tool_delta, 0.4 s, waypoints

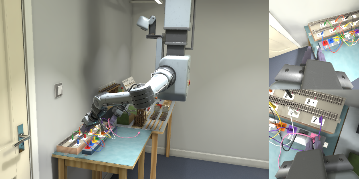R -166 668 1972, -51 85 -14, -26 0 97, 10. L -274 538 1430, -46 77 44, 70 0 72, 22. Base. Camera 735, 1 20 98, 100 -3 0

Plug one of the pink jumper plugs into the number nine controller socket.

R495500506500500500490 L500500500500500500500 B500500500
